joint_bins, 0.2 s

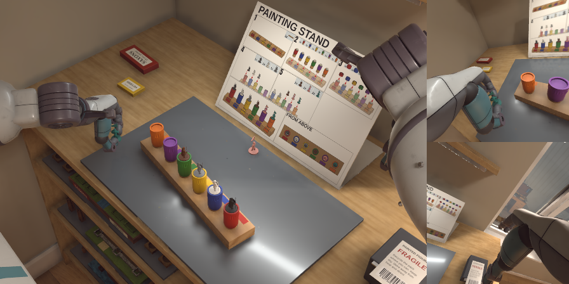R joints 106 55 -91 115 54 -74 72, 705 -207 400, 12 1 -99, 99 -10 12, 119, tips 21 -14 152, 30 130 154, 6 130 155. L joints -4 55 -10 124 12 -74 87, 506 425 54, 17 -12 -98, -71 -71 -4, 8, tips 24 -37 133, 26 -76 136, 9 -54 87. Torso joints 560. Camera 55 -473 997, 46 55 -70, 76 -65 0

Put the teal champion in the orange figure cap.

128 128 128 128 128 128 128 255 128 128 128 128 128 128 128 128 128 134 143 128 129 152 148 102 9 128 128 128 128 128 128 128 128 128 128
